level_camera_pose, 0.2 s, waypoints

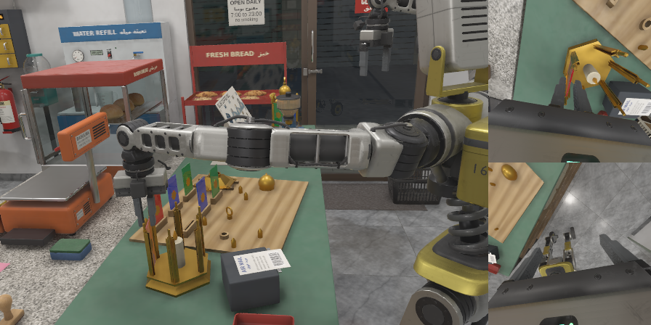R 402 187 1311, 0 100 0, 76 0 65, 110. L -250 445 858, 0 100 -1, 100 0 5, 16. Base. Camera 603, -2 34 94, 100 5 0
R600547578500600500576500565110 L437611465500600499600500505016 B500500500

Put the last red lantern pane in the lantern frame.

L439604460500600499599500510016
